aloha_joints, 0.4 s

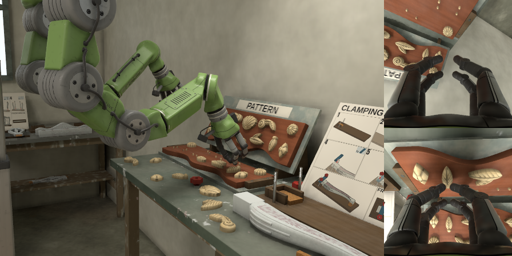R joints -17 -9 49 74 25 -104 -41, 586 -80 80, 47 0 -88, 1 100 0, 7, tips 19 -11 146, 18 12 146, -18 12 146, -18 -9 147. L joints 11 -12 59 86 39 -116 -39, 585 300 205, 59 12 -80, -37 92 -13, 19, tips 19 18 147, 18 -18 147, -18 -18 147, -18 17 147. Torso joints 749. Base. Camera -114 -1001 371, 49 85 -17, 87 -50 2
[0.199, -0.218, 1.023, 1.494, 0.673, -2.021, -0.674, 0.15, 0.019, 0.018, 0.147, 0.018, -0.018, 0.147, -0.018, -0.018, 0.147, -0.018, 0.017, 0.147, -0.297, -0.161, 0.856, 1.287, 0.429, -1.821, -0.722, 0.05, 0.019, -0.011, 0.146, 0.018, 0.012, 0.146, -0.018, 0.012, 0.146, -0.018, -0.009, 0.147, 0.749, 0.000, 0.000, 0.000]

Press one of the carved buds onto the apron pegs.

[0.198, -0.213, 1.020, 1.490, 0.669, -2.018, -0.675, 0.16, 0.019, 0.018, 0.148, 0.018, -0.018, 0.147, -0.018, -0.017, 0.147, -0.018, 0.017, 0.147, -0.314, -0.223, 0.775, 1.366, 0.282, -1.590, -0.792, 0.00, 0.019, -0.004, 0.147, 0.018, 0.004, 0.147, -0.018, 0.004, 0.146, -0.018, -0.004, 0.147, 0.749, 0.000, 0.000, 0.000]
